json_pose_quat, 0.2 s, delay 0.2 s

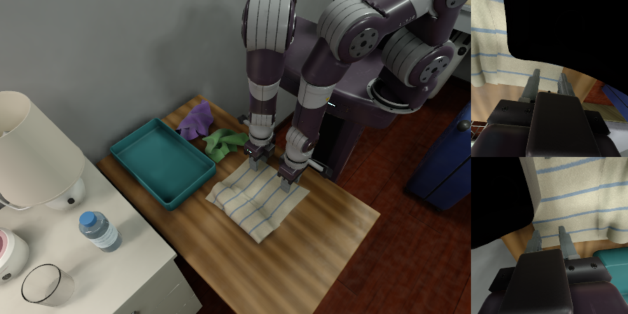R 266 -49 34, -1 0 -100, 100 0 -1, 37. L 260 75 31, -1 -1 -100, -100 1 1, 39. Base. Camera 706 275 790, -43 -42 -80, -68 73 -2
{"right": {"position": [0.266, -0.049, 0.034], "rotation": [0.002, -0.706, -0.708, 0.003], "gripper": 0.037}, "left": {"position": [0.260, 0.075, 0.031], "rotation": [0.004, 0.705, -0.709, 0.000], "gripper": 0.039}, "base": [0.000, 0.000, 0.000]}

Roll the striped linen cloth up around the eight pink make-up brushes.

{"right": {"position": [0.263, -0.049, 0.024]}, "left": {"position": [0.260, 0.074, 0.021], "rotation": [0.005, 0.708, -0.706, -0.001]}}
